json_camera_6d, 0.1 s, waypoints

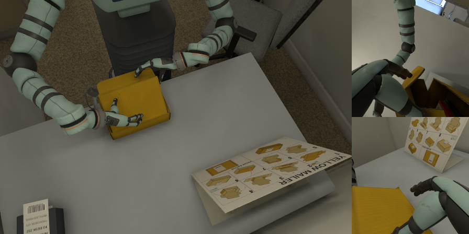R -161 -28 848, 19 -45 87, 83 55 10, 81, tips 12 -11 103, 17 89 104, 4 90 106. L -101 -144 923, -58 61 54, 78 22 58, 81, tips 12 11 103, 17 -80 106, 3 -89 105. Base. Camera 1760, 6 -37 -93
{"right": {"position": [-0.161, -0.028, 0.848], "rotation": [0.527, -0.702, -0.479, 0.827, 0.553, 0.101], "gripper": 0.081, "thumb": [0.012, -0.011, 0.103], "index": [0.017, 0.089, 0.104], "middle": [0.004, 0.090, 0.106]}, "left": {"position": [-0.101, -0.144, 0.923], "rotation": [-0.235, -0.758, 0.608, 0.782, 0.223, 0.581], "gripper": 0.081, "thumb": [0.012, 0.011, 0.103], "index": [0.017, -0.080, 0.106], "middle": [0.003, -0.089, 0.105]}, "base": [0.000, 0.000, 0.000]}

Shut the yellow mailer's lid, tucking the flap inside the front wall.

{"right": {"position": [-0.145, -0.021, 0.855], "rotation": [0.655, -0.535, -0.534, 0.728, 0.635, 0.257], "gripper": 0.080, "thumb": [0.013, -0.010, 0.103], "index": [0.017, 0.088, 0.104], "middle": [0.003, 0.090, 0.106]}, "left": {"position": [-0.101, -0.144, 0.924], "rotation": [-0.244, -0.764, 0.597, 0.779, 0.212, 0.590], "gripper": 0.081, "thumb": [0.012, 0.011, 0.103], "index": [0.017, -0.076, 0.107], "middle": [0.004, -0.089, 0.105]}, "base": [0.000, 0.000, 0.000]}
